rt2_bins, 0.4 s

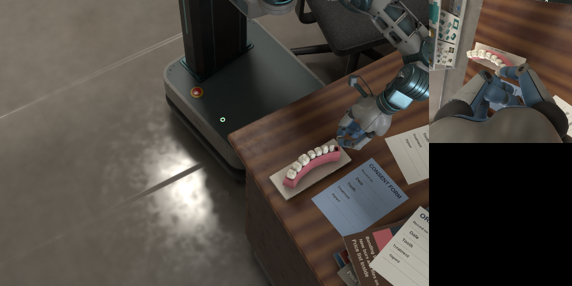R 606 -175 123, -28 -45 -84, 51 67 -53, 0, tips 0 22 128, 12 0 157, 0 -18 95, -13 0 158. Base. Camera 1132 -944 1737, -39 27 -88, 62 78 -3

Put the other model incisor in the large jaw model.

0 128 128 122 131 132 130 255 128 128 128 128 128 128 128 128 128 128 128 128 128 128 128
